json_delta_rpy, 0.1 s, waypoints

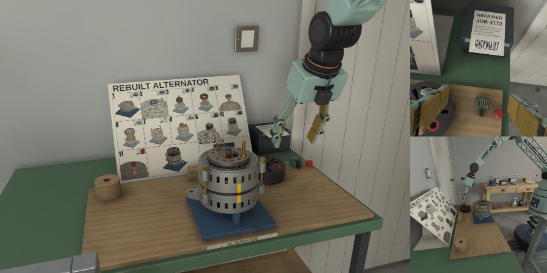R 1064 5 110, 40 -1 -92, -2 -100 0, 104. Camera 245 492 470, 90 -23 -36, -26 -97 -2

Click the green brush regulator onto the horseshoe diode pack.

{"arm": {"position": {"x": 7.9, "y": -12.3, "z": -17.7}, "rotation": {"roll": 0.1, "pitch": -0.9, "yaw": 0.8}}}
